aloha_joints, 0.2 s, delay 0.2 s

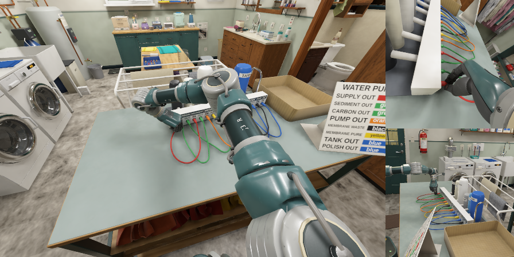R joints 98 31 -118 69 -92 104 -13, 589 -285 897, 12 -10 -99, -64 -77 0, 1, tips 15 39 125, 20 56 126, 7 54 127, -10 43 56, -22 42 51. Torso joints 654. Base. Head -36 43. Camera 115 -50 1381, 59 -43 -68, -59 -81 0
[1.715, 0.544, -2.068, 1.205, -1.599, 1.815, -0.230, 0.01, 0.015, 0.039, 0.125, 0.020, 0.056, 0.126, 0.007, 0.054, 0.127, -0.010, 0.043, 0.056, -0.022, 0.042, 0.051, 0.654, 0.000, 0.000, 0.000, -0.627, 0.749]

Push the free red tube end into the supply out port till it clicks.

[1.716, 0.537, -2.065, 1.179, -1.609, 1.807, -0.238, 0.00, 0.020, 0.077, 0.105, 0.019, 0.035, 0.117, 0.004, 0.034, 0.115, -0.010, 0.042, 0.056, -0.021, 0.041, 0.051, 0.654, 0.000, 0.000, 0.001, -0.626, 0.749]
